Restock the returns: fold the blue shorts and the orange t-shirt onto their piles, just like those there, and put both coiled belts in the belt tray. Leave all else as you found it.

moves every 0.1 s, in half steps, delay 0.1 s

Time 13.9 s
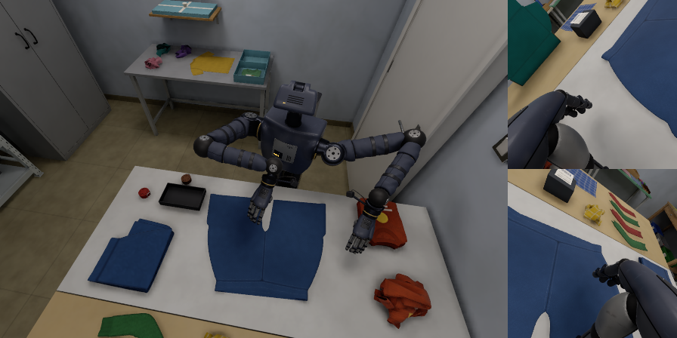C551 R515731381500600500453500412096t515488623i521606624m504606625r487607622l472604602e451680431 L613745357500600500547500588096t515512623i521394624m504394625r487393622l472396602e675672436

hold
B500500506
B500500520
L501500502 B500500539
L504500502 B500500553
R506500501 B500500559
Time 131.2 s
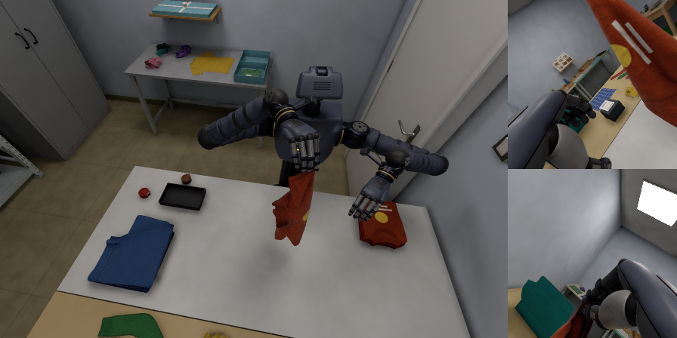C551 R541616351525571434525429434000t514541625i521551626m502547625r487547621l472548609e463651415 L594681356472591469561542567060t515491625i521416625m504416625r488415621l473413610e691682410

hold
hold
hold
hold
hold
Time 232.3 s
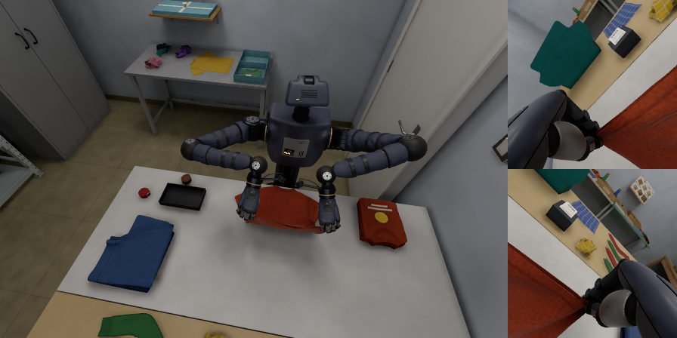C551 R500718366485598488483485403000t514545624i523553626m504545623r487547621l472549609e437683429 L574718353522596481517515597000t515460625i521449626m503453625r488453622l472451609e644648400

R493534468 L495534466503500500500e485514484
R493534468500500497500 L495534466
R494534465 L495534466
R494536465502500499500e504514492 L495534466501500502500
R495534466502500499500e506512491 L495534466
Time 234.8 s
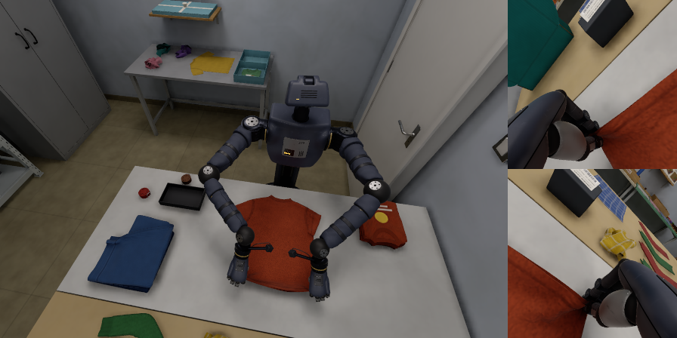C551 R491765317493600498483496402000t514545624i523553626m504545623r487547621l472549609e455705411 L566764305516598494517503599000t515460625i521449626m503453625r488453622l472451609e622686378

R493526460504500499500 L492526459504500499500
R495520466503500500500 L492520466
R496514478 L495512476502500499500
R500506490500500500500 L499506488
hold
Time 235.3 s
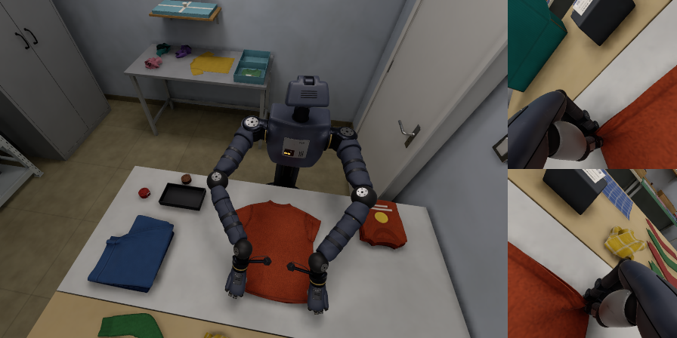C551 R490770309493600501483500401000t514545624i523553626m504545623r487547621l472549609e464709406 L564770296517598497517500599000t515460625i521449626m503453625r488453622l472451609e613695377

R500498500
hold
hold
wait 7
R497502500502500499500 L503502498501500502500
R493506498500500497500 L505504496501500504500
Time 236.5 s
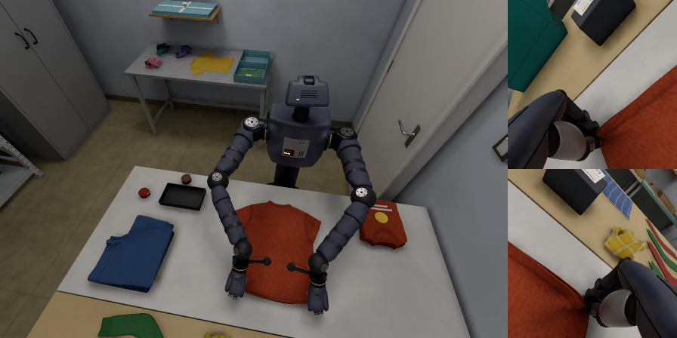C551 R490770309493600501483500401000t514545624i523553626m504545623r487547621l472549609e465709406 L564770296517598497517500599000t515460625i521449626m503453625r488453622l472451609e612695377

R493506498 L508506497501500504500
R492506499499500498500 L506506498501500504500
L503502498
hold
hold
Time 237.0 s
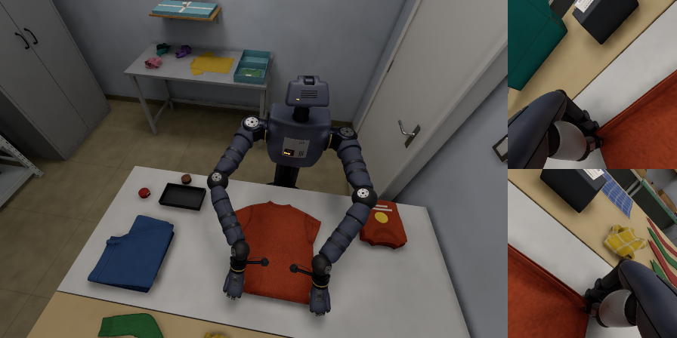C551 R488771308495600500483500401000t514545624i523553626m504545623r487547621l472549609e464710406 L566771295514599498516500599000t515460625i521449626m503453625r488453622l472451609e614697377

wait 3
Rt505530484i496478490m500496498r500501501 Lt504466483i498520491m502508496r500499500l500499500
Rt503516492i498490496m500504501r500507501l499505500 Lt502479490i499510495m501499498r499493501l499493501
Rt501493499i498505498m499514502r499517502l498517501 Lt501501498i500492501m500489501r500487501l499483501
Rt501482501i499514500m499519503r499519500l499519500 Lt500514500i500489499m500477502r499477502l500481501
Rt501477502i499516500m500516503r501515500l500513500 Lt500518500i499484500m501481500r500483500l501487500
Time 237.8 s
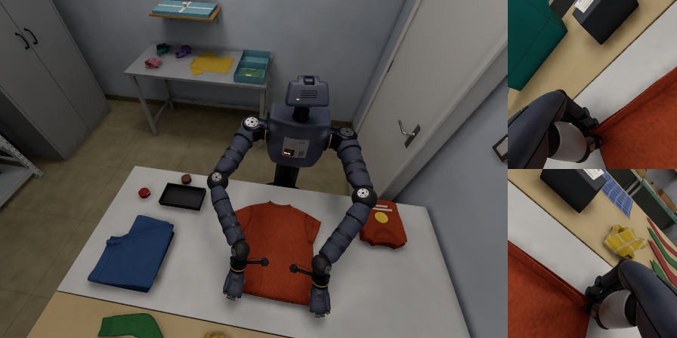C551 R488771308495600501483500401000t514545622i522556626m504550622r487558623l471559610e464710406 L566771295514599498516500599000t515459623i521445626m503446625r487444622l471441610e614697377

Rt501480502i499513499m501515502r501508499l501506499 Li500486499m501488499r500491499l501493499
Rt500492500i499504499l501504499 Lt500506500i500493500m501498499l501496499
Rt500499500m500505500
Rt500502500i500498500 Lm500501500
Lt500499500
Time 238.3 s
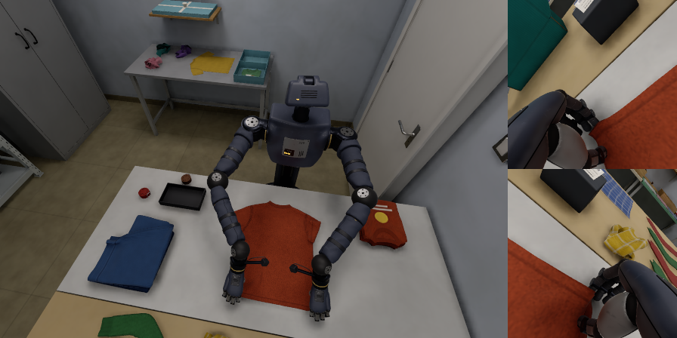C551 R488772308495600501483500401029t515524624i521569625m504569625r487569622l472570609e464710406 L566771295514599498517500599029t515475624i521431626m504431625r487432622l473429609e614697377

hold
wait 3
R489490488496500501500 L506490488496500501500
R478478481491498502500 L514478475491502502500
R473458490490488497500 L526458478491512504500
R468444504491476494500 L537444490493524508500
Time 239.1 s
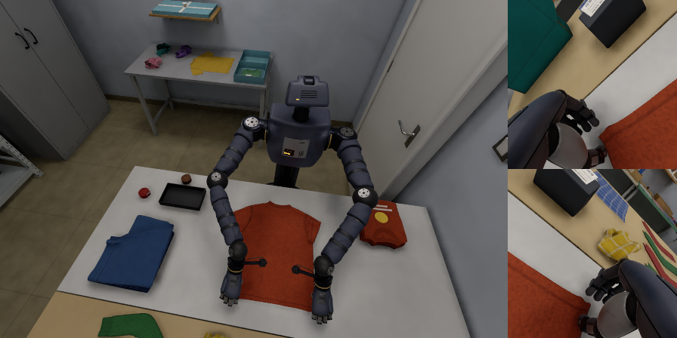C551 R485768306494600497485496401028t515525625i521568625m504569625r487569622l472571609e464709406 L567768291513599494518504598028t515475624i521431626m504431625r487432622l473429609e615696377

R464440515492470493500 L541442504497530510500
R466448521495470494500 L536450515499532508500
R466460525498470497500e454484532 L530462523500532507500
R467470530499470498500 L525470526501532504500
R469474536502472499500 L526474535502532503500
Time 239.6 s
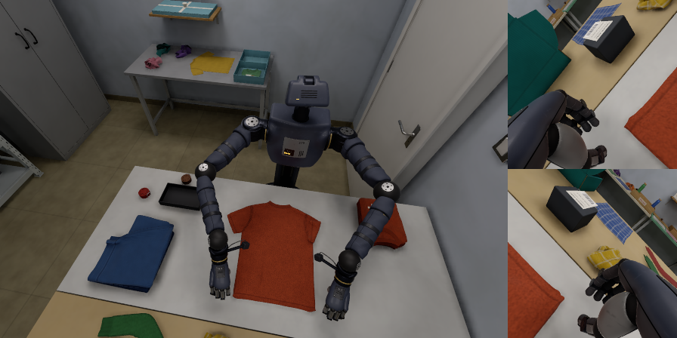C551 R476755310501600491512491401028t515525625i521568625m504569625r487569622l472571609e450705414 L576755294503599489545508589028t515475624i521431626m504431625r487432622l473429609e634691380

R472478543502472499500 L531476542504534502500
R474478549500472500500 L533478548505534504500
R474480555500472500500 L533480550504532505500e559500528
R475482556502472499500e464500542 L535482554502532503500
R477486560502470499500e467498542 L535484556504534502500
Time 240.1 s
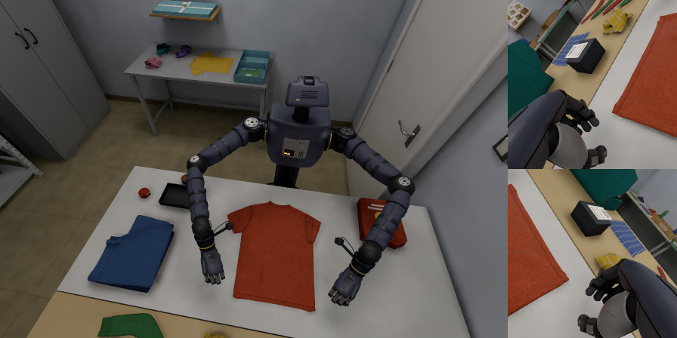C551 R469749323503600491538491408028t515525625i521568625m504569625r487569622l472571609e439705425 L585749306497600491570508571028t515475624i521431626m504431625r487432622l473429609e652690387

R478486561500470500500e468498544 L534488559504534502500
R477492562500472500500e469502546 L536494561504532502500
R476492561502472499500 L534494559504532502500
R477496562503472500500 L534496559504532502500
R477500562502472503500 L531498562504534499500
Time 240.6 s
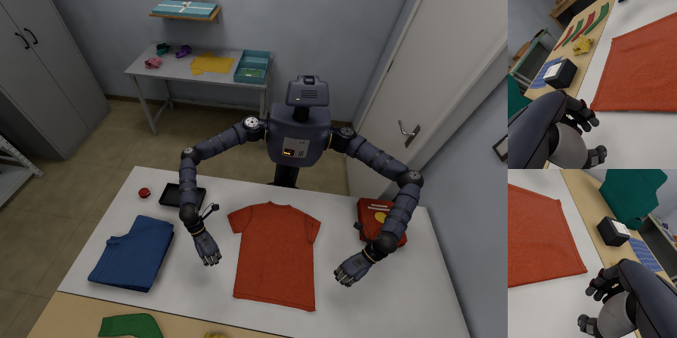C551 R463746340505600493561491421028t515525625i521568625m504569625r487569622l472571609e431705437 L594746322493600495588509547028t515475624i521431626m504431625r487432622l473429609e666693396

R477500562504474505500 L528500564504534495500
R478500564505474504500 L522500569502532493500
R479500566505474504500 L518502574502532493500
R479500568505476504500 L515500576502532493500
R482500569506476505500 L514500575502530493500
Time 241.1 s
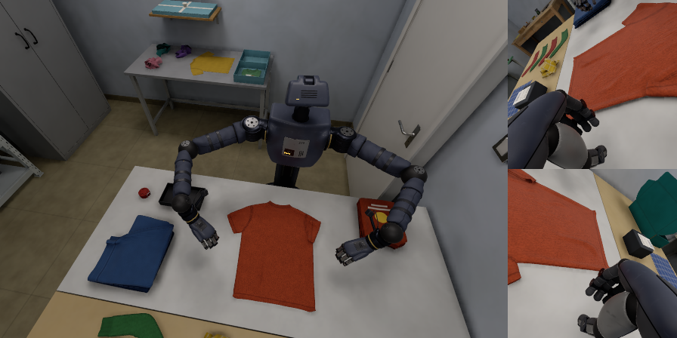C551 R457746358503600497579496439028t515525625i521568625m504569625r487569622l472571609e426705448 L601746341497600499598504518028t515475624i521431626m504431625r487432622l473429609e674695404

R485500556505480504500 L511500562502524496500
R490500540502486503500 L508500547502518496500e512494516
R496500521501492502500 L504500525503510498500
hold
hold
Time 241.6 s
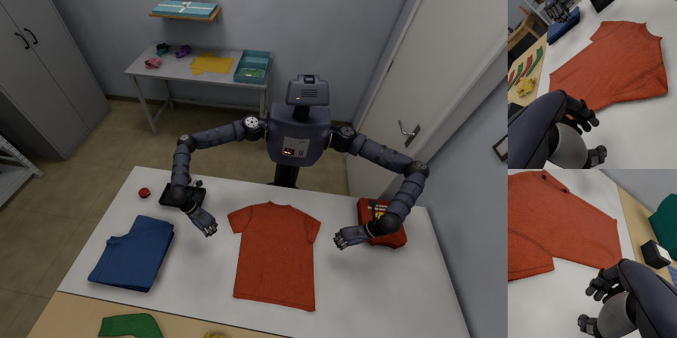C551 R454746370500600499587500450028t515525625i521568625m504569625r487569622l472571609e423703457 L603746354500600500600500501028t515475624i521431626m504431625r487432622l473429609e679694410

L500500500500500500500
L500500500
B500500499
B503500489
B506500472
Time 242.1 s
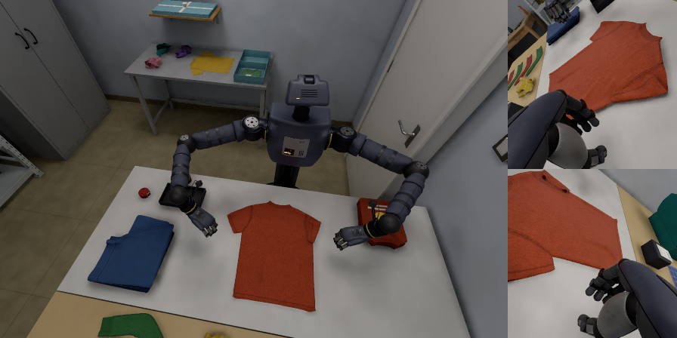C551 R454746370500600500587500450028t515525625i521568625m504569625r487569622l472571609e423703457 L603746354500600500600500500028t515475624i521431626m504431625r487432622l473429609e679695410

R496502501 B510500454
L493500498 B512499444
B513499441
B511499447
B508500461
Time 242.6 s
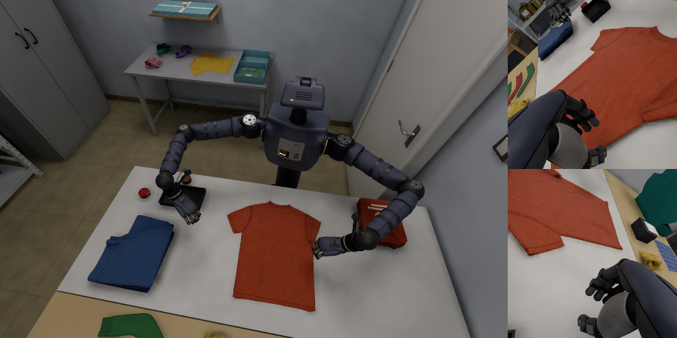C551 R432746386500600500576500435028t515525625i521568625m504569625r487569622l472571609e418703475 L575746342500600500598500482028t515475624i521431626m504431625r487432622l473429609e663695386

B504500480
R504498499 L506498501
R503498498 L506500501
hold
hold
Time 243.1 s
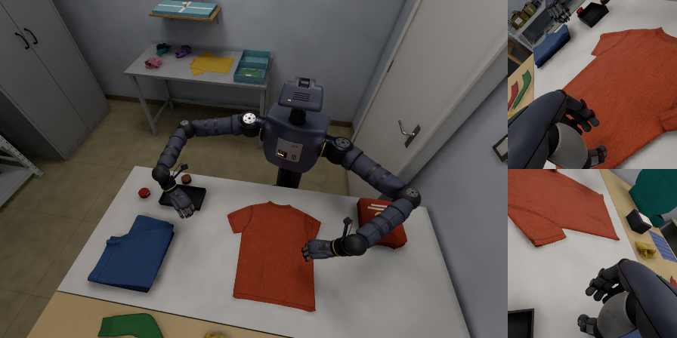C551 R427746391500600500572500431028t515525625i521568625m504569625r487569622l472571609e418703483 L568746340500600500597500477028t515475624i521431626m504431625r487432622l473429609e655695376

hold
hold
hold
R520500500500502500500t500502500r500499500l501499500 L504500495t500501500i500499500m500499500r500499500l500499500
R542500499500504500500t500501500i500499500m500499500 L504500489500498500500
